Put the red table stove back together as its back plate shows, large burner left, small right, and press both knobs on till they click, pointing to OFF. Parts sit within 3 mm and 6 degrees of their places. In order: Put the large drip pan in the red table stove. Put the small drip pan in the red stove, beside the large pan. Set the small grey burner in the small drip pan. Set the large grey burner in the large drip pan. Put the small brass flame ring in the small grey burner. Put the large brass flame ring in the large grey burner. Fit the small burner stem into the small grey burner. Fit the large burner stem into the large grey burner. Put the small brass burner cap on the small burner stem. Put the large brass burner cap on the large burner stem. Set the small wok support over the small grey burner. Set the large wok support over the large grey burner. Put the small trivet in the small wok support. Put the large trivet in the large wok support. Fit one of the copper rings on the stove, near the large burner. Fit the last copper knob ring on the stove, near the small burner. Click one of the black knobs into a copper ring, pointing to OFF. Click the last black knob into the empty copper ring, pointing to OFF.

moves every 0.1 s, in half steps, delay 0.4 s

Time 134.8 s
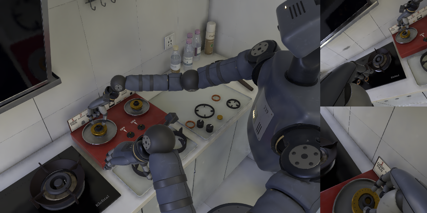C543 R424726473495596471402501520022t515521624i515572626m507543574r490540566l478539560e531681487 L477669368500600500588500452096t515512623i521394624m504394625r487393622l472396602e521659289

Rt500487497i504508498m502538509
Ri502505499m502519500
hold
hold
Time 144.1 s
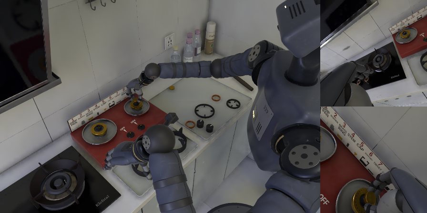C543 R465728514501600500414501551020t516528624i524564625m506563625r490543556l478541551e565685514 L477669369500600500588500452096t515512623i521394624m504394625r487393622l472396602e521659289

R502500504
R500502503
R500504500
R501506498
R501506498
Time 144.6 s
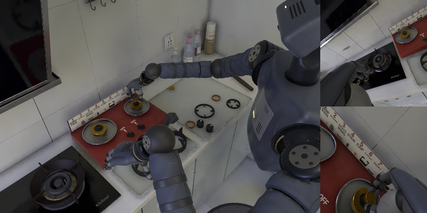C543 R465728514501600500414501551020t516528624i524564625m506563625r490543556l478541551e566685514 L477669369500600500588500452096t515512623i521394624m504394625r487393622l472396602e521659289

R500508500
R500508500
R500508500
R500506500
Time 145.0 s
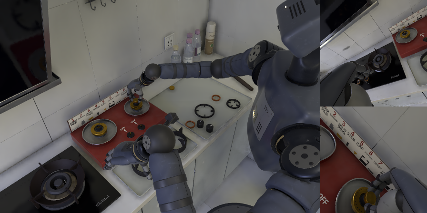C543 R465729514501600500414501551020t516528624i524564625m506563625r490543556l478541551e566685514 L477669369500600500588500452096t515512623i521394624m504394625r487393622l472396602e521659289

R500504500
hold
hold
Rt500512497i499493498m500494498
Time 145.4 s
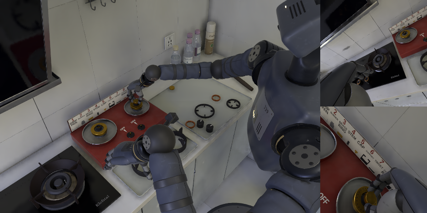C543 R465730514501600500414500551020t516528624i524564625m506562625r490543556l478541551e566686513 L477669369500600500588500452096t515512623i521394624m504394625r487393622l472396602e521659289

Rt500504499i499498499m500498499
Rt500499500i500501500m500501500
Rt500498500i500502500m500502500
Rt500497500i500503500m500503500
Rt500496500i500504500m500504500
Rt500492500i500508500m500510500r500498504l500500503
Rt500494500l500499503
Rr500498507l501498506
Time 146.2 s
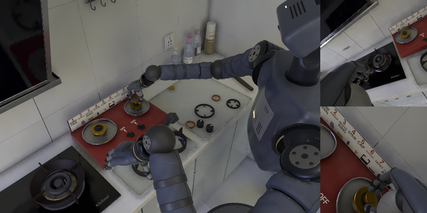C543 R465731514501600500414500551024t515526624i524566625m506564625r490543556l478541551e566686513 L477669368500600500588500452096t515512623i521394624m504394625r487393622l472396602e521659289

Rt500499500r500500504l500499503
Rr500500502l500500503
Rr500500502l500500502
R500498500
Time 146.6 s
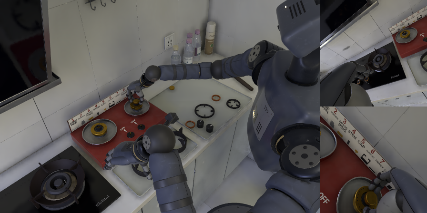C543 R465731514501600500414501551038t515519624i524573625m506573625r490541559l478541553e566686513 L477669369500600500588500452096t515512623i521394624m504394625r487393622l472396602e521659289

Rr500500502
R500494500r500500502l501500501
R500476500
R503458502500502500500
R512456514500514500500r500499501l500499501e505482516
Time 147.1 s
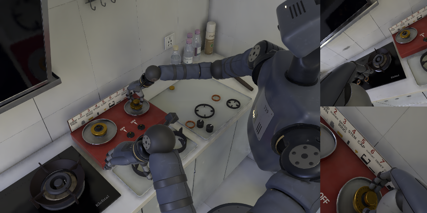C543 R465731514501600500414501551041t515518624i524574625m506575625r490541564l478540558e566686513 L477669369500600500588500452096t515512623i521394624m504394625r487393622l472396602e521658289

R525468526500526500500
R531486536500532500500
R534504538500536500500
R533514540500536500500
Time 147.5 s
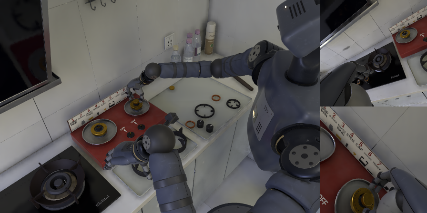C543 R465726514501600500415500552041t515518624i524574625m506575625r490541565l479540559e566684514 L477669369500600500588500452096t515512623i521394624m504394625r487393622l472396602e521658289

R533516540500536500500
R533518540500538500500
R534518538500538500500
R532518537500536500500
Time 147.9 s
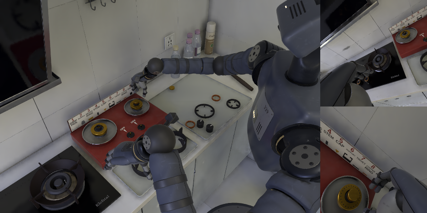C543 R471722521500600500428500570041t515518624i524574625m506575625r490540566l479539560e569683517 L477669369500600500588500452096t515512623i521394624m504394625r487393622l472396602e521659289

R532518537501536498500
R533518540501536498500
R533518540500536500500
R533518540500538500500
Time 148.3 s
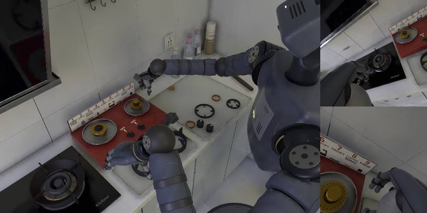C543 R478726530500600500450500587041t515518624i524574625m506575625r490540566l479539560e572685516 L477669368500600500588500452096t515512623i521394624m504394625r487393622l472396602e521659289

R534518538500536500500
R534516538500536500500
R534518538501536498500
R531518538501538498500e494500498
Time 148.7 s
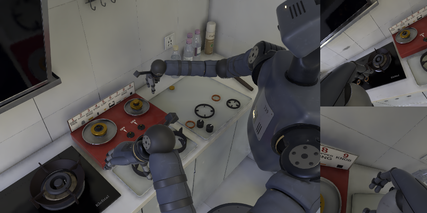C543 R485730538500600500475500597041t515518624i524574625m506575625r490540566l479539560e573686515 L477669368500600500588500452096t515512623i521394624m504394625r487393622l472396602e521659289

R531518538500538500500
R533516540500536500500
R534518538500536500500
R534516538501536498500
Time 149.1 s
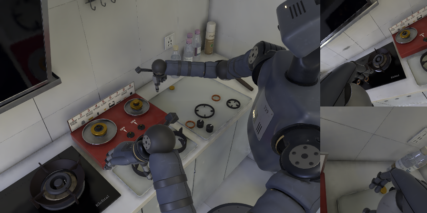C543 R493734546500600500502500600041t515518624i524574625m506575625r490540566l479539560e573688514 L477669369499600500588500452096t515512623i521394624m504394625r487393622l472396602e521659289

R533518540501536498500
R533518540500536500500
R533520540500536500500
R533522540502538501500
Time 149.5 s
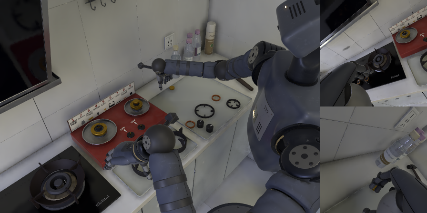C543 R499738555500600499530501595041t515518624i524574625m506575625r490540566l479539560e571688513 L477669369500600500588500452096t515512623i521394624m504394625r487393622l472396602e521659289

R532526537502536501500
R526530529501528498500
R519530522501520498500
R510518510500512500500
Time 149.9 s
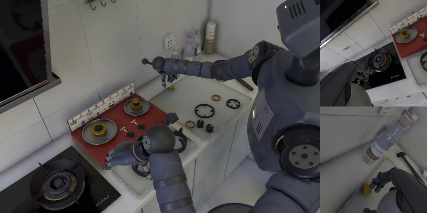C543 R507742563500600499554501584041t515518624i524574625m506575625r490540566l479539560e568688512 L477669369499600500588500452096t515512623i521394624m504394625r487393622l472396602e521659289

hold
hold
hold
hold
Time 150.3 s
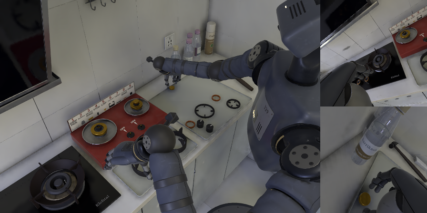C543 R512748570500600500571500570041t515518624i524574625m506575625r490540566l479539560e563687511 L477669369499600500588500452096t515512623i521394624m504394625r487393622l472396602e521659289

R500512500
R500524503501500498500
R500530500
R498526499
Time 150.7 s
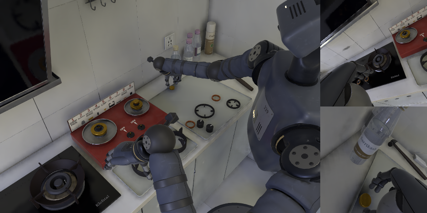C543 R513749570500600500573500569041t515518624i524574625m506575625r490540566l479539560e562687511 L477669368499600500588500452096t515512623i521394624m504394625r487393622l472396602e521659289

R500518500
hold
R500500500
hold
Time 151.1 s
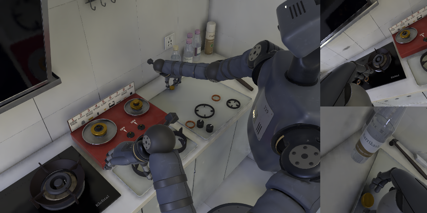C543 R513753571501600500573499569041t515518624i524574625m506575625r490540566l479539560e560687510 L477669369500600500588500452096t515512623i521394624m504394625r487393622l472396602e521659289

Rt500504500i500496500m501496500
Rt500505500i500495500m501495500
Ri500495500
Rt500504500i500495500m500495500
Rt500504500i500495500m500495500
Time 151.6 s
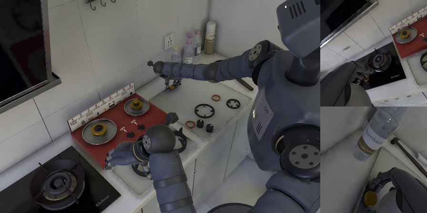C543 R513755571501600500573500569041t515518624i524574625m506575625r490540566l479539560e559687509 L477669369499600500588500452096t515512623i521394624m504394625r487393622l472396602e521659289

Rt500504500i500495500m500495500
Rt500501500i500495500m500495500
Rt500503499i499498499m500499499
Rt500511497i499496498m499497498r500501498l500501498
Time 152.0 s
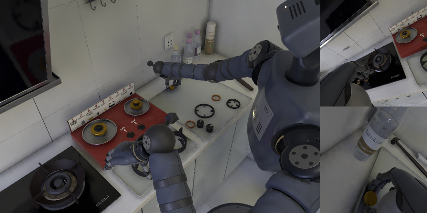C543 R513755571501600500573500569031t515523624i524569625m507569625r490540566l479539560e559687509 L477669369500600500588500452096t515512623i521394624m504394625r487393622l472396602e521659289

Rt501518495i499494498m499495497r500500497l501500497
R500496500t501518495i499493498m499493497l501501497
R500484500t502516496i499492498r500500497l501501497
R498468499500498500500m500492498r500500497
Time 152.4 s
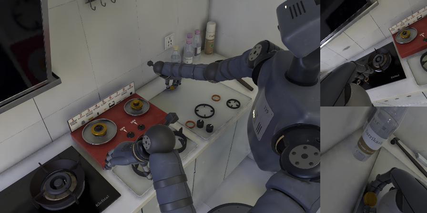C543 R513755571501600500573499569027t515523625i524565626m507565626r490540566l479539560e559687509 L477669368500600500588500452096t515512623i521394624m504394625r487393622l472396602e521659289

R484452481500490500500r500500497l500500498
R466440462500480500500r500500497l500500498
R450442443500470500500e515502506
R440450433500464500500m500492497r500501497l500501498
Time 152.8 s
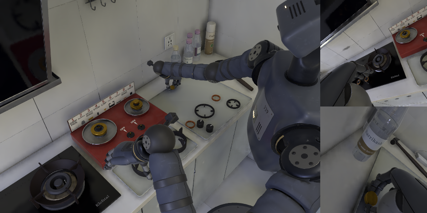C543 R512754571500600500573500569024t515527624i524566625m506566625r490540563l479540556e560687509 L477669369500600500588500452096t515512623i521394624m504394625r487393622l472396602e521659289

R437458428498462499500
R434460428498462499500
R433460430500462500500r499501498l500501498
R434462428500462500500
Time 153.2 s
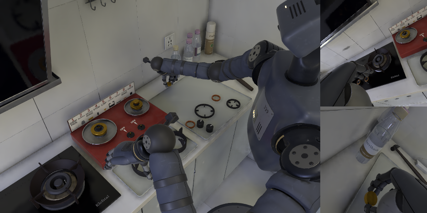C543 R506743564500600501563499578024t515527624i524565625m506566625r490540559l479540554e564688511 L477669369500600500588500452096t515512623i521394624m504394625r487393622l472396602e521658289

R436462429500462500500
R436460429500462500500r500502499
R436460429499462502500
R436462429499462502500
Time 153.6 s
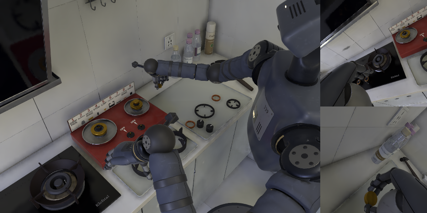C543 R492734548501600501538499592024t515526624i524565625m506565625r490541557l478541552e562688509 L477669369500600500588500452096t515512623i521394624m504394625r487393622l472396602e521658289

R436472429498462499500
R436480429500462500500e465492484
R436490429500462500500e466492482
R436496429499462502500
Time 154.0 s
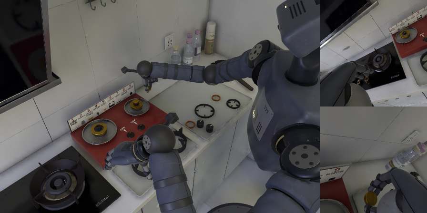C543 R478725533501600501510499599024t515526624i524565625m506565625r490543556l478542551e556688506 L477669369500600500588500452096t515512623i521394624m504394625r487393622l472396602e521658289

R436500429499462502500
R437502428500462500500
R437502428500462500500
R436502429499462502500
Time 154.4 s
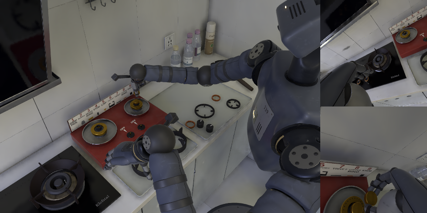C543 R464721517501600501482499598024t515526624i524565625m506565625r490543556l478542551e548686502 L477669368500600500588500452096t515512623i521394624m504394625r487393622l472396602e521659289

R436502429499462502500
R437500430500462500500
R436500429500462500500
R436504429499462502500
